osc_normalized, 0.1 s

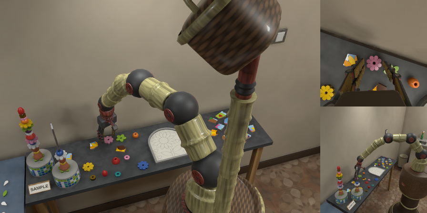R 649 -403 779, 15 -11 -98, -56 -83 0, 61. Base. Camera -21 705 2047, 24 -73 -64, -95 -30 -1

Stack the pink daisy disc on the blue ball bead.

[0.000, 0.000, -0.031, 0.000, 0.000, 0.000, 0.07, 0.000, 0.000, 0.000]
